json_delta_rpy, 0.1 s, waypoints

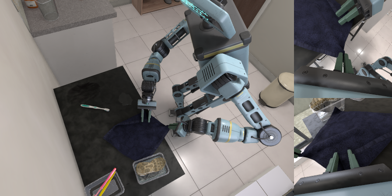R 424 307 760, 7 75 -66, 100 -8 1, 30. L 274 357 770, 53 -33 -78, -52 -85 1, 5. Camera 518 774 1796, -9 -51 -85, -100 5 7

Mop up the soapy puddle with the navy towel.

{"right": {"position": {"x": -0.5, "y": -0.1, "z": -1.2}, "rotation": {"roll": 0.1, "pitch": 0.1, "yaw": 0.4}}, "left": {"position": {"x": -0.3, "y": 0.6, "z": 0.2}, "grip": 0.05}}
